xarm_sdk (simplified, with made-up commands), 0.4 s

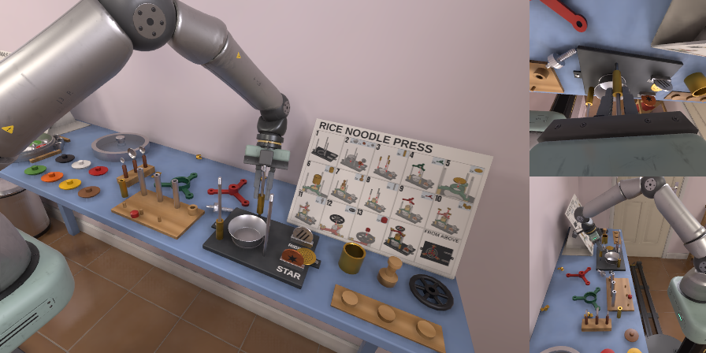R 479 -314 102, -44 -13 -89, 28 -96 0, 17. Base. Camera -41 -518 490, 80 31 -51, 41 -91 9
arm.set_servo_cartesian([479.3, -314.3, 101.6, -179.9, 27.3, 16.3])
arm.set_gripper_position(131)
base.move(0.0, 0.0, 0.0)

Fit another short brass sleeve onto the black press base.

arm.set_servo_cartesian([479.3, -314.3, 71.3, -180.0, 27.2, 16.4])
arm.set_gripper_position(0)
